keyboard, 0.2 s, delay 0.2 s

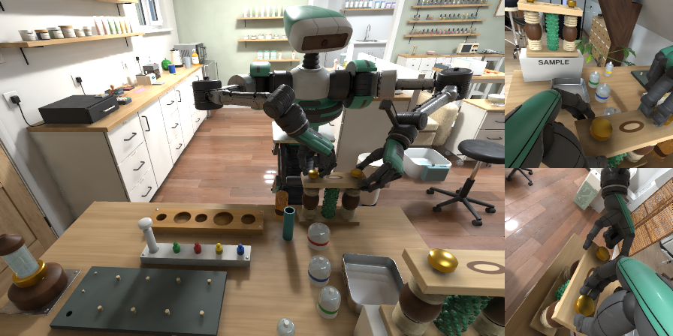R 162 356 575, -1 100 -1, 100 1 -4, 26, tips 15 25 125, 24 65 126, 6 66 126, -10 40 66, -21 39 60. L 289 378 567, -71 71 3, 5 0 100, 52, tips 15 -12 125, 24 -80 125, 7 -80 126, -10 -43 56, -22 -42 51. Base. Camera 530, -1 51 86, 100 2 0

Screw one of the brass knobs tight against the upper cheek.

R> a1 f1 e7 x18 thumb 0 4 -2 index -1 -2 -1 middle -1 -2 -1 ring 0 0 -2 little 1 0 -1 L> x15
